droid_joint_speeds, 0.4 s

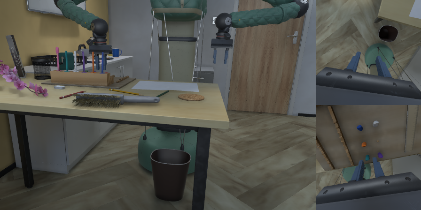R joints 32 62 -70 116 52 -72 54, 533 -338 797, 1 0 -100, 1 -100 0, 26. L joints 8 64 -53 135 41 -82 63, 383 291 842, 0 0 -100, 0 -100 0, 46. Torso joints 857. Base. Camera 1739 190 958, -95 -17 -27, -18 98 2

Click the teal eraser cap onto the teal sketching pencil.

[-0.04, -0.05, -0.02, -0.09, -0.05, 0.06, -0.02, 0.76, 0.00, 0.00, 0.00, 0.00, 0.00, 0.00, 0.00, 0.59, 0.001, 0.000, 0.000, 0.000]
